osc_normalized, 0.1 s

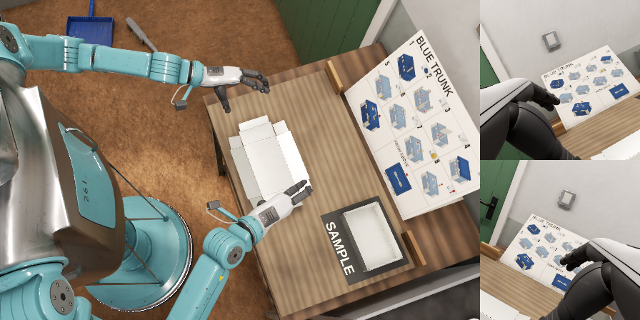R 516 -139 201, 43 37 -82, 89 -1 46, 96, tips 15 -12 123, 21 106 124, 4 106 125. L 519 130 200, 43 -38 -82, -88 1 -47, 96, tips 15 12 123, 21 -106 124, 4 -106 125. Base. Camera 332 -340 1220, 11 30 -95, 94 -33 0

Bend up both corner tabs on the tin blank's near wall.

[0.001, -0.001, -0.072, 0.000, 0.000, 0.000, -1.00, 0.000, 0.000, 0.000, 0.000, 0.000, 0.000, 0.000, 0.000, 0.000, 0.000, 0.001, -0.071, 0.000, 0.000, 0.000, -1.00, 0.000, 0.000, 0.000, 0.000, 0.000, 0.000, 0.000, 0.000, 0.000, 0.000, 0.000, 0.000]
